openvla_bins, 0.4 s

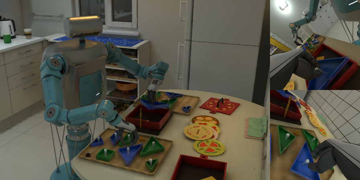R -35 259 1522, 0 94 35, 98 -7 18, 21, tips 15 28 124, 23 64 125, 6 65 125. L 107 67 1921, 0 94 33, 47 -29 83, 4, tips 16 -36 124, 24 -55 125, 7 -56 125. Base. Camera 1614, -1 -94 -35

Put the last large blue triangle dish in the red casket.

128 128 128 128 128 128 57 128 128 128 128 128 128 128 128 128 128 132 129 128 128 128 0 129 127 128 128 128 128 128 128 128 128 128 128
